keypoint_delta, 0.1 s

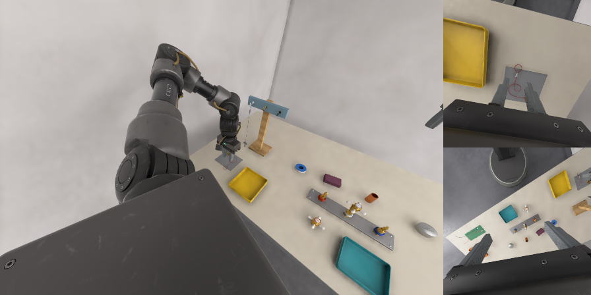R 346 117 133, 0 100 0, -49 0 87, 110. L 32 552 520, 0 100 0, -72 0 70, 33. Base. Camera 628, 0 68 73, 100 0 0

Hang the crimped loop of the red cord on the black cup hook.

R500500500 L501509501505501495495501506 B500500500
